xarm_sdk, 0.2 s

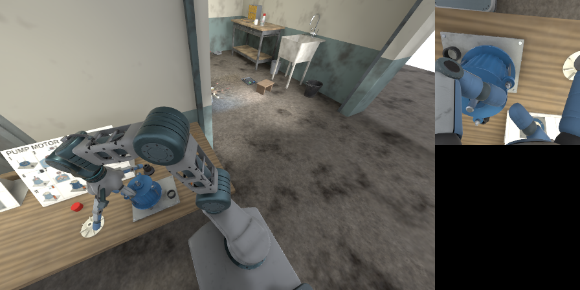R 389 383 169, 3 -4 -100, 63 77 -1, 12, tips 0 -15 127, 125 0 137, 0 16 128, -124 0 138. Base. Camera 13 132 734, 62 -27 -74, -39 -92 0
arm.set_servo_cartesian([388.7, 382.6, 169.4, -179.2, 2.8, 140.6])
arm.set_gripper_position(65)
arm.move_thumb(0.0, -15.4, 127.0)
arm.move_index(124.6, 0.0, 137.5)
arm.move_middle(0.0, 15.9, 127.8)
arm.move_ring(-124.2, 0.0, 137.9)
base.move(0.0, 0.0, 0.0)

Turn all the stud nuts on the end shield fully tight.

arm.set_servo_cartesian([388.5, 381.6, 169.4, -179.1, 2.7, 140.7])
arm.set_gripper_position(68)
arm.move_thumb(0.0, -15.4, 126.4)
arm.move_index(124.9, 0.0, 137.3)
arm.move_middle(0.0, 15.7, 127.6)
arm.move_ring(-124.6, 0.0, 137.4)
base.move(-0.1, 0.0, 0.0)
